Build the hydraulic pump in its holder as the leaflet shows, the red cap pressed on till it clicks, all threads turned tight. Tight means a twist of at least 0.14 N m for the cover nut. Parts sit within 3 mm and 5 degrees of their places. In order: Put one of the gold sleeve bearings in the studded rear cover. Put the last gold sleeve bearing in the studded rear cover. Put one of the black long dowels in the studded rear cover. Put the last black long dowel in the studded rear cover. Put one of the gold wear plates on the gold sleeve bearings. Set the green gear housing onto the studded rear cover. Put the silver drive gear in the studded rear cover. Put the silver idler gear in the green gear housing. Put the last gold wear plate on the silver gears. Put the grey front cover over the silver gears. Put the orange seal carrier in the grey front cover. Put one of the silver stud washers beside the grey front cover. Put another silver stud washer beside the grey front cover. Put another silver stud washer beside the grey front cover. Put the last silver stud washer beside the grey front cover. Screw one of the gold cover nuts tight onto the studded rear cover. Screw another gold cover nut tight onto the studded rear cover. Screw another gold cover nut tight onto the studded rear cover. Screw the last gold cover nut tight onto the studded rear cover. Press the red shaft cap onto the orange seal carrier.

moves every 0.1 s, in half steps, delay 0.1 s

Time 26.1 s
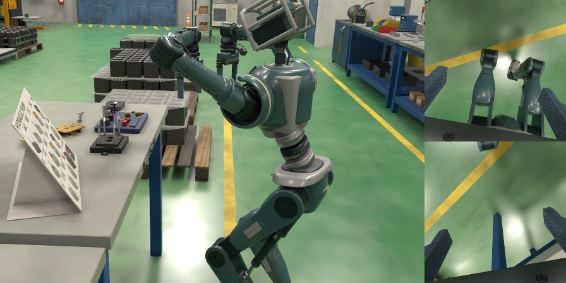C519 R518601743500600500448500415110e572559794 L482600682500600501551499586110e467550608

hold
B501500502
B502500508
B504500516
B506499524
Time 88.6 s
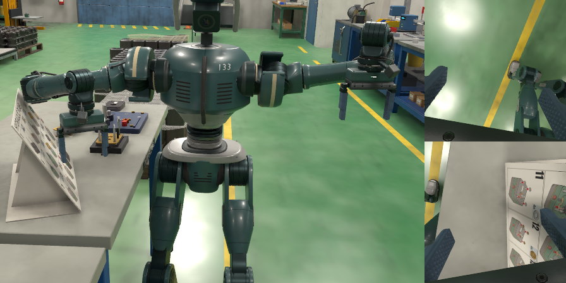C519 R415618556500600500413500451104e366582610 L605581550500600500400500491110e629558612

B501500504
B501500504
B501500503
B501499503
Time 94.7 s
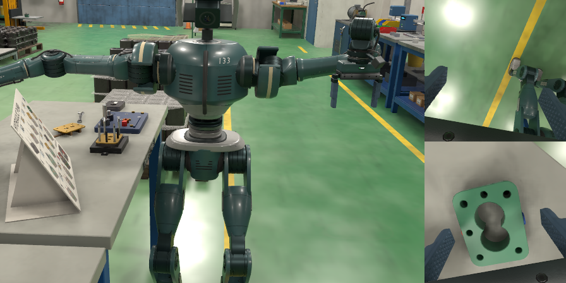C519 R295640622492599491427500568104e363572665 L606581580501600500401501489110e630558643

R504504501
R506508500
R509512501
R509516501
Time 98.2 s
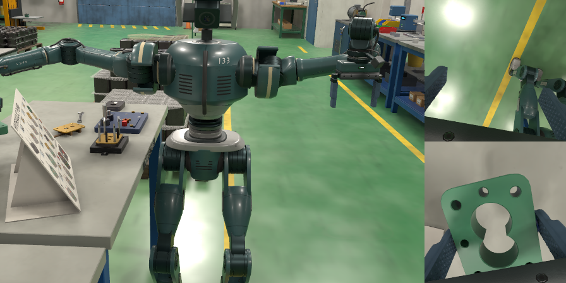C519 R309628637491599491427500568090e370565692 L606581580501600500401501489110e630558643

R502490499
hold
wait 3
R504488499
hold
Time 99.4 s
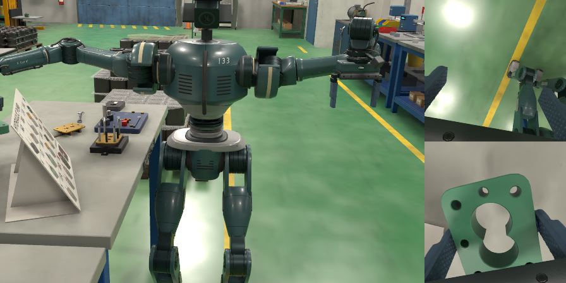C519 R309628638492599491427500568090e371564692 L605581580501600500401501490110e630558643

B493504472
B490505464
B488507456
B487508449
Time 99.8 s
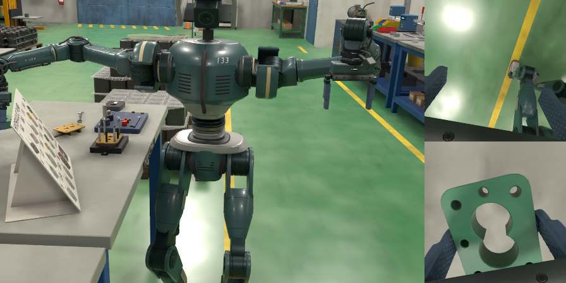C519 R309628659491599492434500575090e374564705 L598581573501600500400501499110e629558636

B485509441
B483510435
B482511430
B481512427
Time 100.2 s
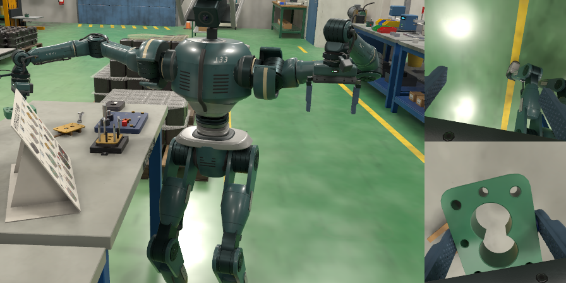C519 R315628701490599494449500586090e387564732 L583581563501600500402501517110e625558619

B480513423
B480513422
B480513420
B480512421
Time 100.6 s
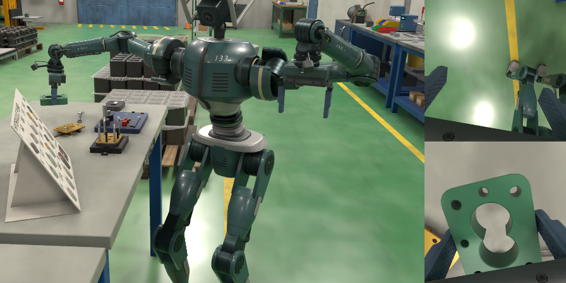C519 R334628752488599497470500596090e411564765 L562581554501600500408501540110e616558599

B480512421
B481512424
B482512428
B482511432
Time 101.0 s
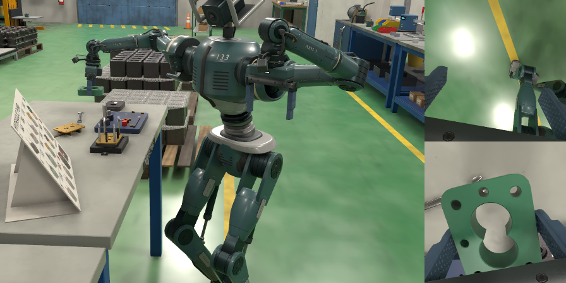C519 R364628797488599499494500600090e442564791 L539581551501600500421501561110e602558581

B484510438
B485509443
B487507451
B489506459
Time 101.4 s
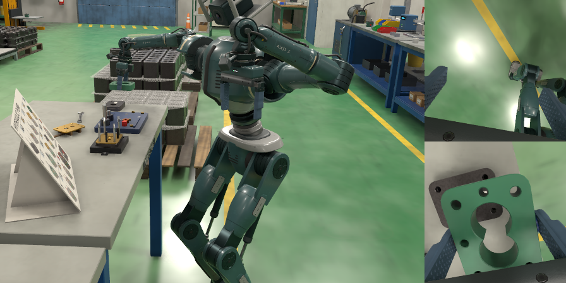C519 R395628826488599502512500599090e472564806 L521581552501600500433501574110e587558570

B492505467
B494504475
B496502485
hold
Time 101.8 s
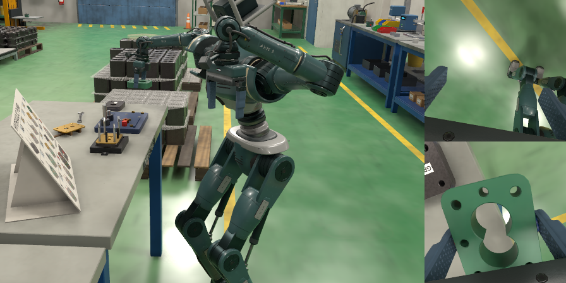C519 R412628838488599503522500598090e489564812 L512581553501600500440501580110e579558565

hold
hold
hold
hold
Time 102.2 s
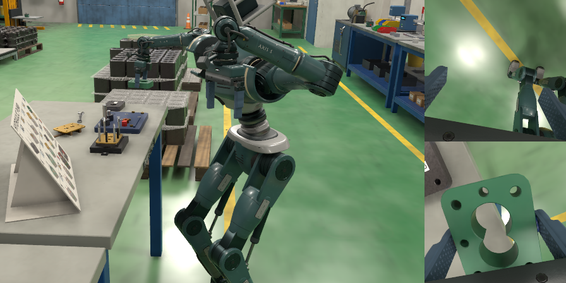C519 R412628838488599503522500598090e490564813 L511581553501600500441501580110e578558564

R502490487500496500500
R499488473500492500500
R498478452502486499500
R497466431501478497500
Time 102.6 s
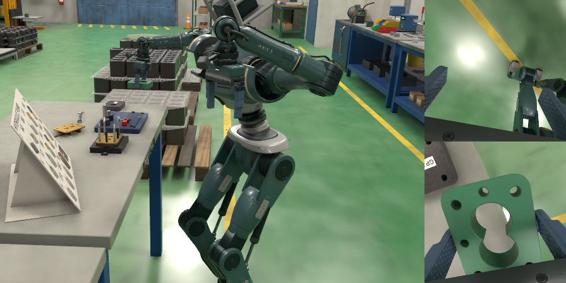C519 R412628835488599502518500598090e490564813 L511581554501600500441501580110e578558564

R494466405499470498500
R492472386499466498500e500500500
R490478376501462497500e489502500
R490478374501460497500e476502498
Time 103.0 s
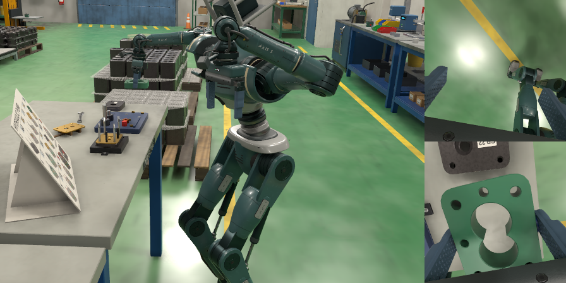C519 R410623813490599501494499600090e491563813 L511581553501600500441501580110e578558564

R491480372499460498500e467504497
R490480376499462498500e458510496
R490482374499460498500e447516493
R489480372500460500500
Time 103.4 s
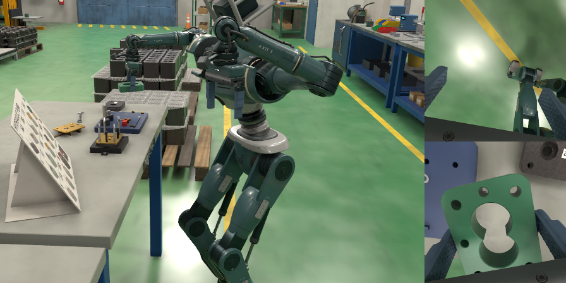C519 R407621785492600498465499594090e484564812 L511581553501600500441501580110e578558564

R489480372498460501500
R490482376497460499500
R490482376499460498500
R489480372498460501500
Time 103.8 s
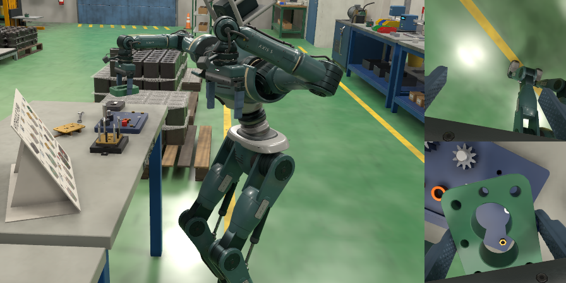C519 R404619757495600495438501578090e469567809 L511581553501600500441501580110e578558564

R488480375499462503500
R490480374498460501500
R490480374498460501500
R488482377496462501500e417518421
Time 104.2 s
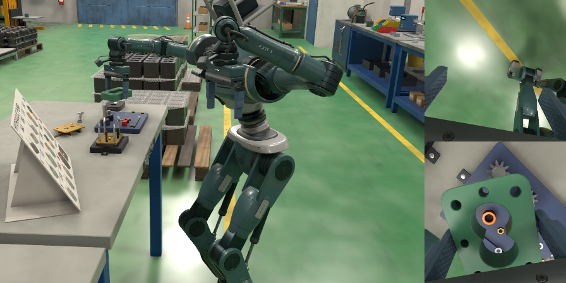C519 R402617729497600493417501556090e448574797 L511581553501600500441501580110e578558564

R490482376496460501500e422510411
R490480376497460503500
R491480378497462503500
R490484381496464501500
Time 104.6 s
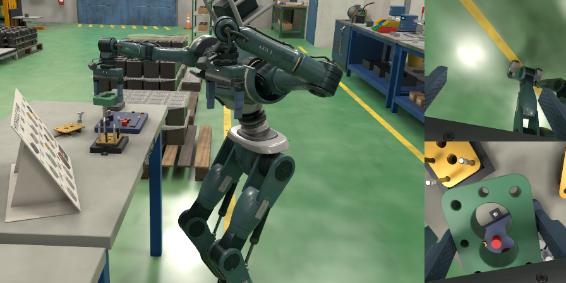C519 R399616702498600490404501529090e431578778 L511581553501600500441501580110e578558564

R491490395496468501500
R493498413497472503500
R494502441497480503500
R497506463498488501500
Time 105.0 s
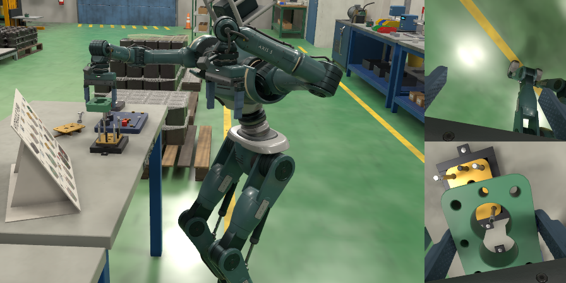C519 R397616680500599488400501505090e421579757 L511581553501600500441501580110e578558564

R498508484498496501500
R499506496
hold
R501492502
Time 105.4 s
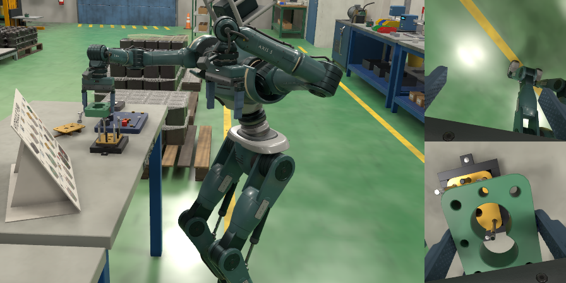C519 R397620677500599487400500502090e421581753 L511581553501600500441501580110e578558564

hold
R503490501
R504490501
R512494498
R521498493
R536502487
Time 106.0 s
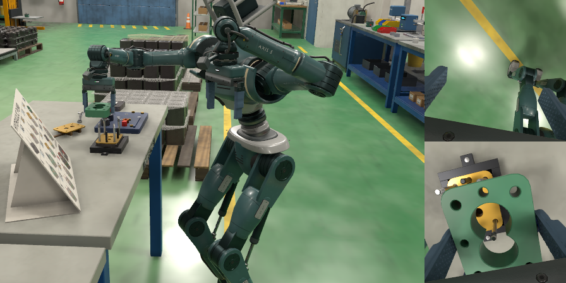C519 R398620676500599487400500502090e421581753 L511581553501600500441501580110e578558564

R545506482
R538510487
R523512492
R509516497
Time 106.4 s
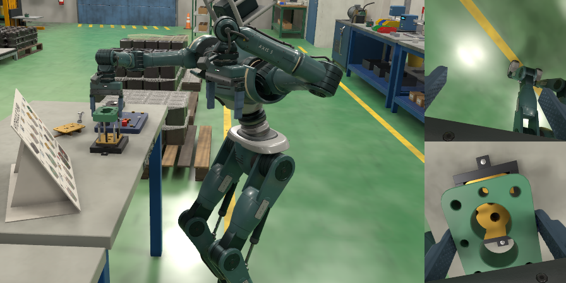C519 R405623673500599487400500502090e421583753 L511581553501600500441501580110e578558564

R504520499
R501526502
R501528502
R501530502
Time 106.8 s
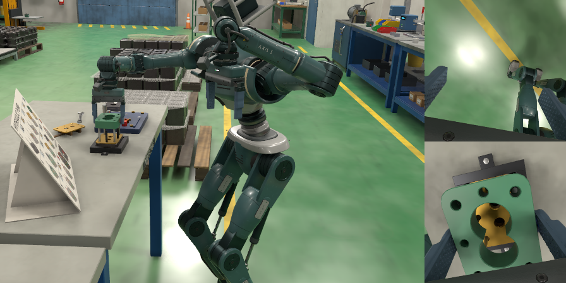C519 R407630673500599487400500502090e421586753 L511581553501600500441501580110e578558564

R500530500
R502528499
R502526499
R501516502
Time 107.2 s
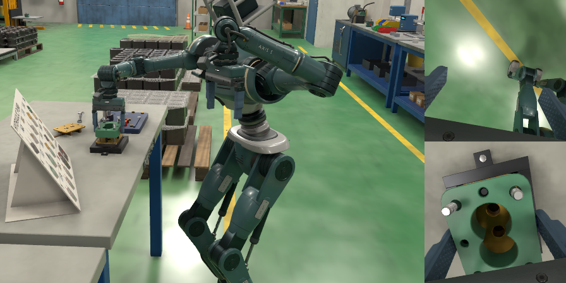C519 R406639673500599487400500502090e422589753 L511581553501600500441501580110e578558564

R501506502
hold
hold
hold
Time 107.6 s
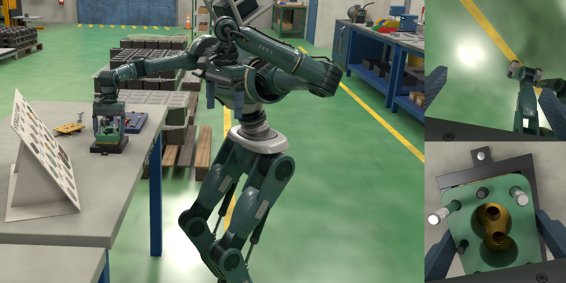C519 R406643673500599487400501502090e422591753 L511581553501600500441501580110e578558564

R502500499500500500510
hold
hold
hold
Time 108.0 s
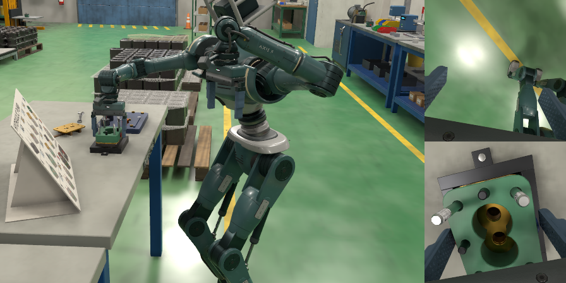C519 R407642672500599487400500502100e422591753 L512581553500600500441501580110e578558564

hold
hold
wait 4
R499502503
hold
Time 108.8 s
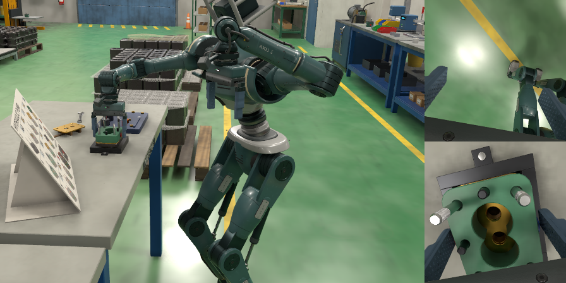C519 R407643673500599487400501502100e422591753 L512581553501600500441501580110e578558564

R500500500
hold
R500496500
R500482500
R500462500
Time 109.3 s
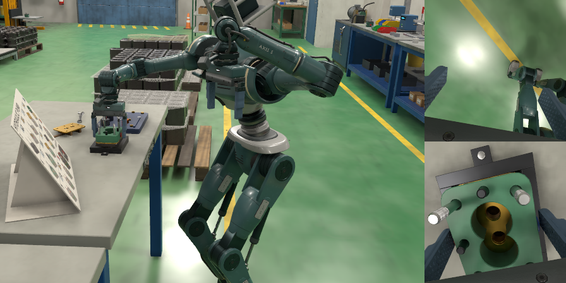C519 R407643673500599487400501502100e422591754 L512581553500600500441501580110e578558564

R499434504
R496414514502502499460
R490418533504502501460
R484436552504504501460
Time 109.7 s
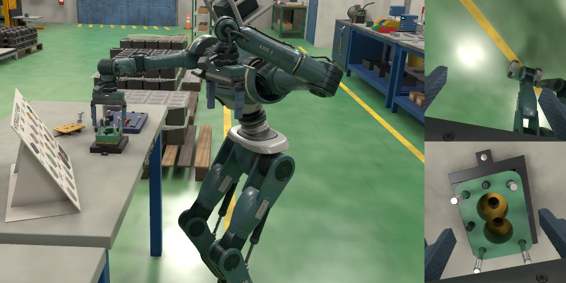C519 R406629674500599488400501503097e421586754 L512581553501600500441501580110e578558564

R477462574504506499460
R471482593506506498460e521478567
R469496604508508499460
R466502607508508499468
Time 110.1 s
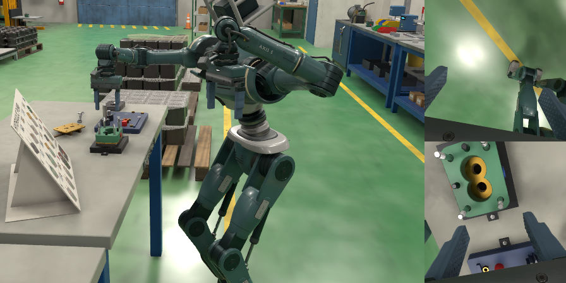C519 R401620690500600491400501506061e424580765 L511581553500600500441500580110e578558564

R467506605508508499500
R469506600508508499500
R475504581506506500500
R480502564504504501500
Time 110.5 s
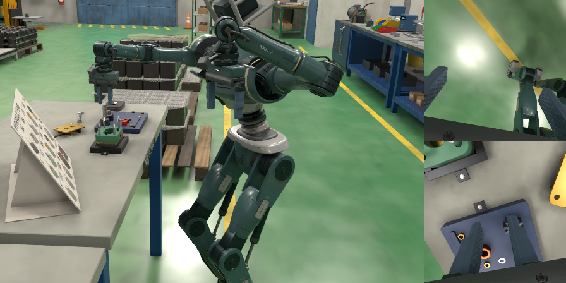C519 R394620713500600497401500513029e431578779 L512581553501600500441501580110e578558564

R486502543
R492500526503502501500
R495500510
R499500503
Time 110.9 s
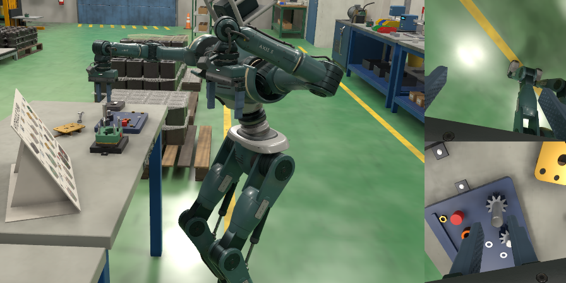C519 R391621723500600499401500515029e435577784 L512581553500600500441501580110e578558564

hold
hold
R500504500
R500510500
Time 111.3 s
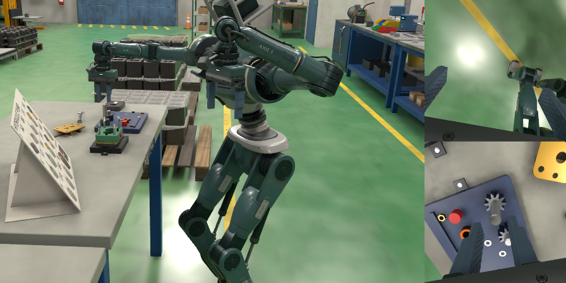C519 R391621724499600500401499515029e435577784 L512581553500600500441501580110e578558564

R500520500
R499528498
R499532498
R500532500
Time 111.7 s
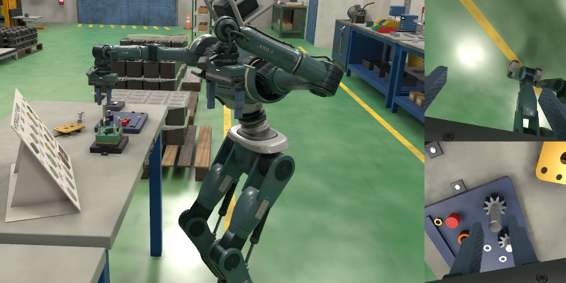C519 R391626724499600500401499515029e435578784 L512581553500600500441501580110e578558564

R500522500
R500514500500502500500
hold
hold
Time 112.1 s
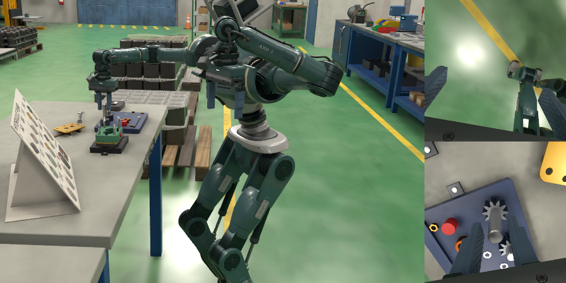C519 R391630724499600500401500516029e436580785 L512581553500600500441501580110e578558564

R500500500500500500471
hold
hold
hold
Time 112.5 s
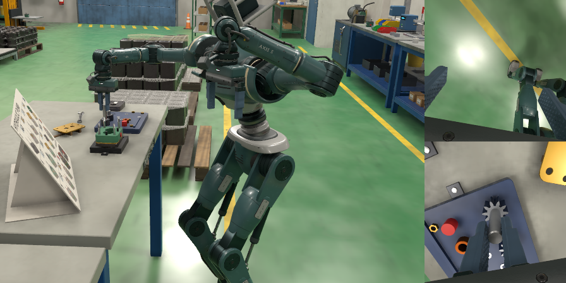C519 R391630724499600500401499516016e436580785 L512581553501600500441501580110e578558564

hold
hold
R500484500
R499464498
R501434496
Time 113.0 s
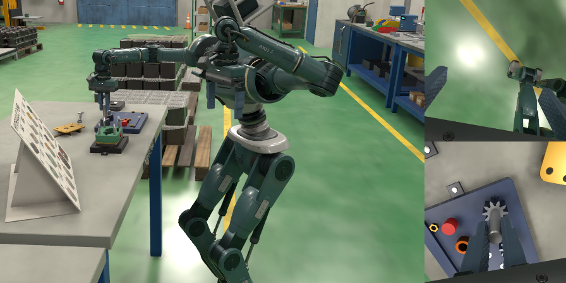C519 R391629724500600500401500516015e436579785 L511581553501600500441501580110e578558564

R505412490500502500500
R510408473500506500500
R514418455500508500500
R521438433500512500500e466476451
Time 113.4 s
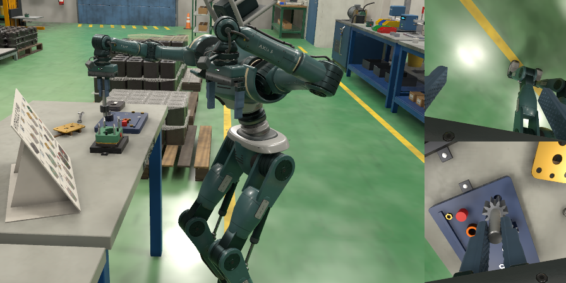C519 R392613721500600500402500518015e433576781 L512581553501600500441501580110e578558564

R528452416500518500500e467466444 Le500500500
R534466403500520500500e467458435
R535474394500520500500e471450430
R536482396500520500500e474460426
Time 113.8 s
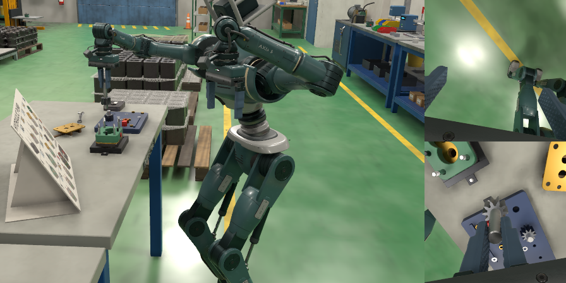C519 R398602703500600500405500530015e426569769 L511581553501600500441501580110e578558564

R531488408500520500500e478480425
R525504426498516501500
R520526442498512501500
R513540464500508500500
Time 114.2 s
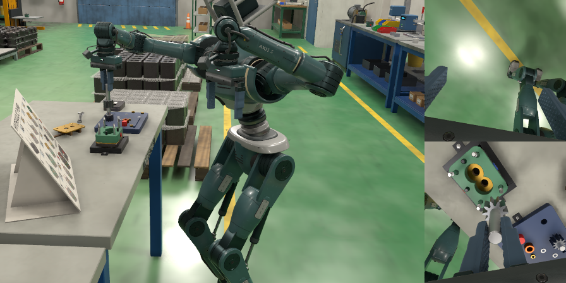C519 R404599684500600500409500542015e421564754 L511581553500600500441501580110e578558564

R506548481500504500500
R502544493
R501536497
R500524500
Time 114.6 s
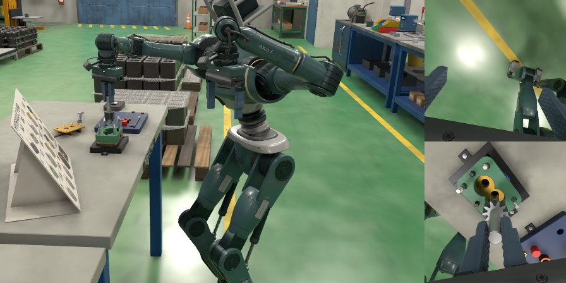C519 R406610677500600500411500546015e420568750 L511581553501600500441501580110e578558564

R501516502
hold
R500500500
hold
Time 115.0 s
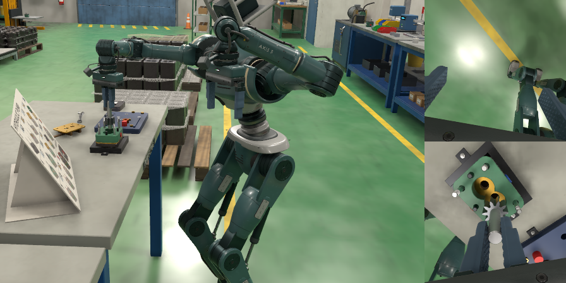C519 R406614677500600500411500546015e420570751 L511581553501600500441501580110e578558564

hold
R500502500
R500506500
R501512502
R503516501
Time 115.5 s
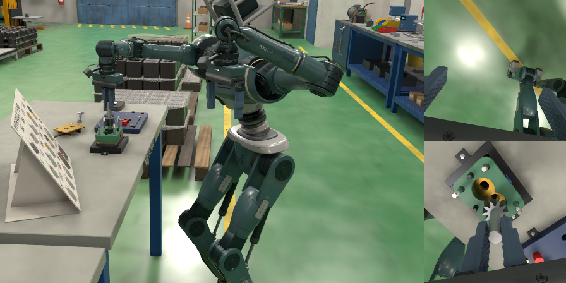C519 R406615677500600500411500546015e420570751 L511581553501600500441501580110e578558564

R502518499
R500518500500502500500
R500520500
R500522500
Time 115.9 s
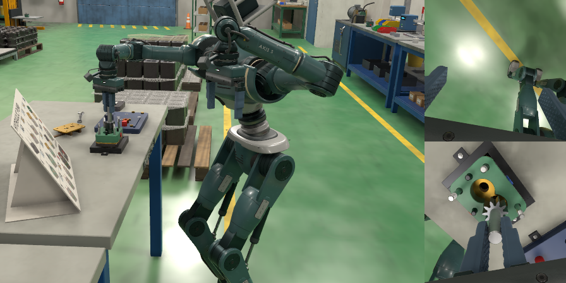C519 R406619677500600500412500547015e420572751 L511581553501600500441501580110e578558564

R500526500
R500526500
R500520500
R500512500
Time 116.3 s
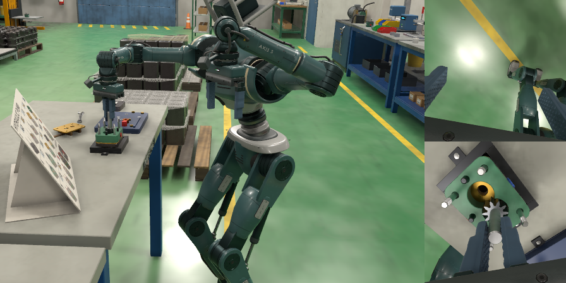C519 R406625677500600500412500547015e420575751 L511581553501600500441501580110e578558564

hold
hold
hold
R501502502500500500510
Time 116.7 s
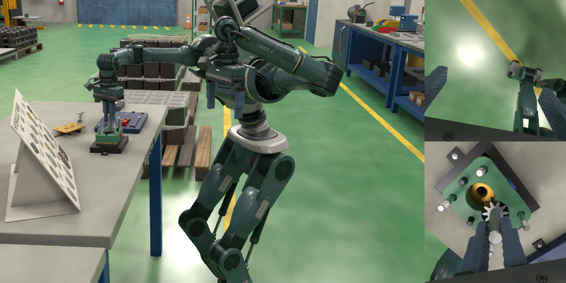C519 R406627677500600500412500547015e420575751 L511581553501600500441501580110e578558564

hold
hold
hold
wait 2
R502484499
